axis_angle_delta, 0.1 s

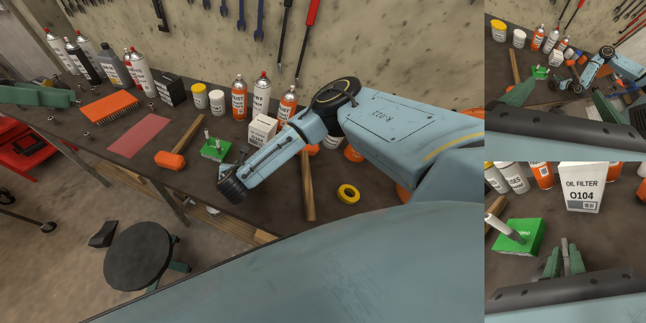R 451 -156 30, 72 -34 -61, -44 -90 -1, 17. L 449 163 377, 12 -87 -47, -87 -32 37, 110. Camera 90 -26 550, 56 -22 -80, -36 -93 0

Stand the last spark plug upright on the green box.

right position: 0.1 0.0 1.9; rotation: 0.75 0.12 -0.66 10.7; gripper: 0.0
left position: 0.0 0.0 0.0
